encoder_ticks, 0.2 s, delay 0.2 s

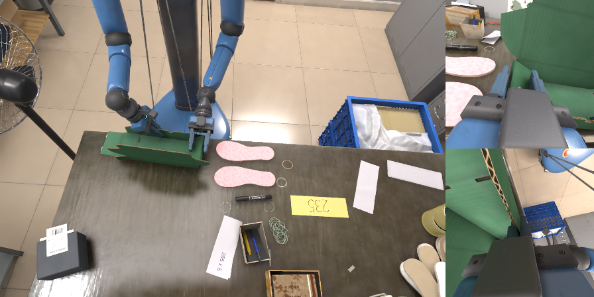R joints -14 0 100 29 -92 111, 426 -19 37, 0 50 -87, -100 5 3, 7. L joints -16 -20 97 -90 -13 93, 501 145 65, 98 -5 -21, -6 -100 -1, 46. Torso joints 659. Base. Camera 980 226 973, -47 1 -88, -6 100 5
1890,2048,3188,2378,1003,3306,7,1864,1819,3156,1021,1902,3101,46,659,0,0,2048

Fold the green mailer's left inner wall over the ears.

1888,2051,3182,2377,1000,3303,0,1864,1825,3145,938,1901,3178,46,658,0,0,2048
